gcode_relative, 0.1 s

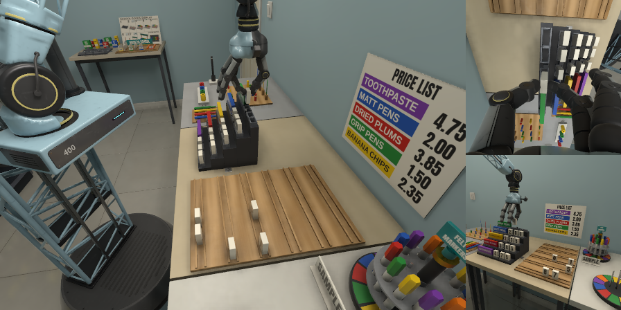R 589 315 241, 0 0 -100, -91 -41 0, 9, tips 0 -16 176, 30 95 177, 0 16 178, -30 95 176. Base. Camera 748 -404 525, -24 76 -61, 96 27 -3

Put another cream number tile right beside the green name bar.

G91 G1 X0.0 Y0.0 Z0.0 A0.0 B0.0 C0.0 S0.0
